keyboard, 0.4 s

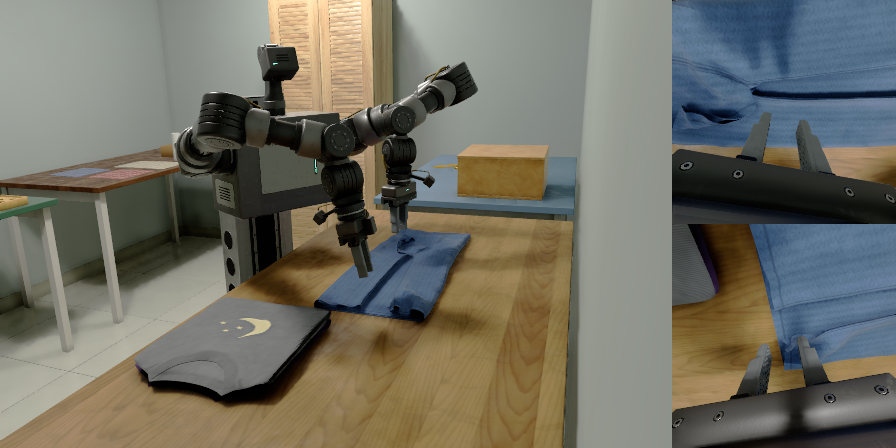R 49 425 1186, 21 97 -11, 31 4 95, 32. L 159 417 1497, -1 100 -1, -61 -1 -80, 32. Base. Camera 527, -1 26 97, 100 4 0

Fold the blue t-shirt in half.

R> a26 w8 k2 q11 j4 z3 L> d5 r2 s43 k1 q13 j2 z3
